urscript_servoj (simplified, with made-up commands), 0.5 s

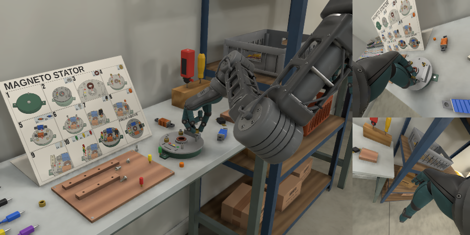R joints 77 31 -103 131 33 -91 103, 385 -29 169, 0 0 -100, 100 1 0, 96, tips 15 -12 123, 21 106 124, 4 106 125, -13 107 122. L joints -15 40 0 119 1 -99 89, 385 464 72, 0 1 -100, -23 -97 -1, 6, tips 15 -36 124, 24 -55 126, 6 -58 125, -10 -42 57. Torso joints 468. Base. Camera -501 780 529, 88 -25 -41, -27 -96 1
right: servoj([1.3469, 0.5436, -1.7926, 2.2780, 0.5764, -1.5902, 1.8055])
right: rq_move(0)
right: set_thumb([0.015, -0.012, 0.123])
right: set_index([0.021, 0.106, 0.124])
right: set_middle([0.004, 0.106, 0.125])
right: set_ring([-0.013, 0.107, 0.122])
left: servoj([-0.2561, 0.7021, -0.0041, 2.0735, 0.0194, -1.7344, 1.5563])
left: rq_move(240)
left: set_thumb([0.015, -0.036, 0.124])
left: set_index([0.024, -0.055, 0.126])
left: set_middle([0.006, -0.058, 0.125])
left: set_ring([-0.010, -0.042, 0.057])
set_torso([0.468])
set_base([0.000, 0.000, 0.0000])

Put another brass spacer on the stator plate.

right: servoj([1.3467, 0.5444, -1.7926, 2.2785, 0.5761, -1.5892, 1.8055])
left: servoj([-0.2602, 0.6899, -0.0135, 2.0575, 0.0063, -1.7094, 1.5667])
left: rq_move(255)
left: set_thumb([0.017, -0.043, 0.122])
left: set_index([0.022, -0.050, 0.124])
left: set_middle([0.006, -0.054, 0.124])
left: set_ring([-0.010, -0.042, 0.058])
